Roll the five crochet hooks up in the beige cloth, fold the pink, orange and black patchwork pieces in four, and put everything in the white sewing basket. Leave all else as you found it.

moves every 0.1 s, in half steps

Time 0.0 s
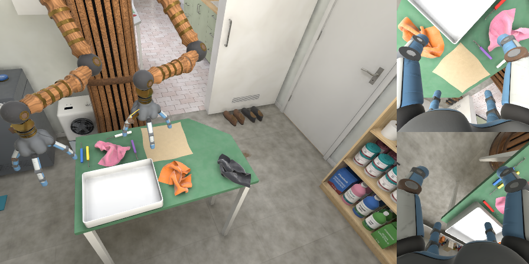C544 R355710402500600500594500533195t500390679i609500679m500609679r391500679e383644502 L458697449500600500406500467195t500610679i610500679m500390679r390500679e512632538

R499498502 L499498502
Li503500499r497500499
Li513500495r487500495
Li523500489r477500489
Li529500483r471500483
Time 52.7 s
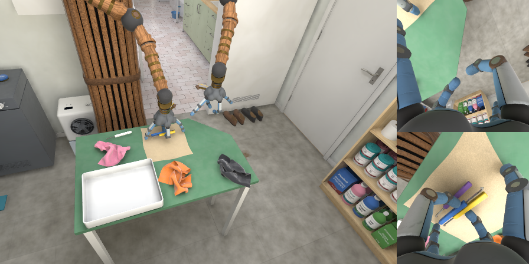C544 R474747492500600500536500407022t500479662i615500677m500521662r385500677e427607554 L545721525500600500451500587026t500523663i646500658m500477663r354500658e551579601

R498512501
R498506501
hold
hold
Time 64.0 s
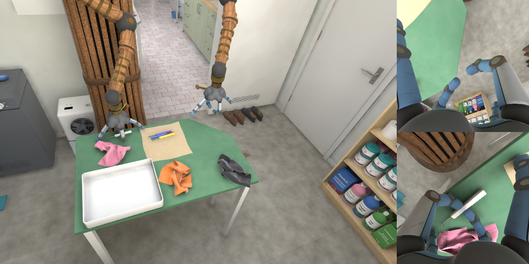C544 R408753489500600500547500412009t500486662i635500666m500514662r364500666e415617570 L545721525500600500451500587026t500523663i646500658m500477663r354500658e551579601

R499494502
R497490503i492500505r508500505
R496486501i492500505r505500503
R498482501i493500504
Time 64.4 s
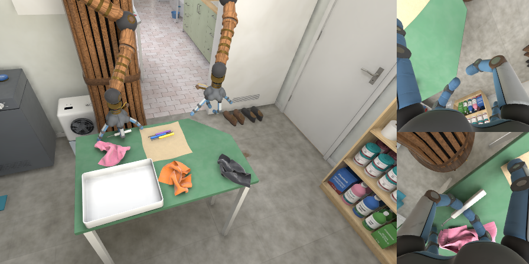C544 R408750489500600500547500412009t500486662i626500671m500514662r372500671e416616571 L545721525500600500451500587026t500523663i646500658m500477663r354500658e551579601

R502476501i493500504r504500502
R509474502i494500504r505500503
R515470502i494500503r506500503
R519468503i494500503r505500502
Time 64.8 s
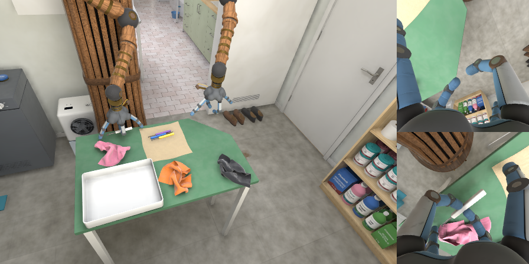C544 R411744490500600500547500412009t500486662i618500676m500514662r377500674e417613572 L545721525500600500451500587026t500523663i646500658m500477663r354500658e551579601

R524466504
R526466503r504500502
R536472505r505500502
R545480506
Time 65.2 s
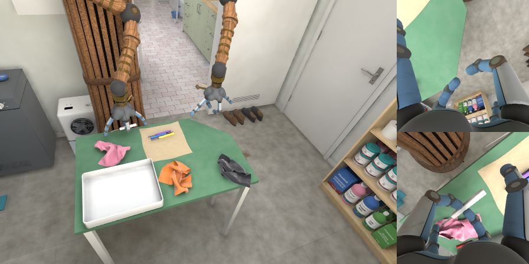C544 R419738491500600500547500412009t500486662i615500677m500514662r383500676e420607574 L545721525500600500451500587026t500523663i646500658m500477663r354500658e551579601

R556490508500502500500e519472495
R564496508500504500500e520472490
R568498506500504500500e518476489
R569498508499504498500e514482490
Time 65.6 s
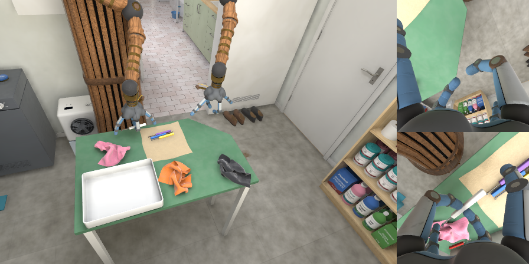C544 R431737492500600500545500411009t500486662i615500677m500514662r384500677e424602572 L545721525500600500451500587026t500523663i646500658m500477663r354500658e551579601

R567498511499504498500e513484488
R567498509500504500500
R569498508500504500500
R569498508499504498500
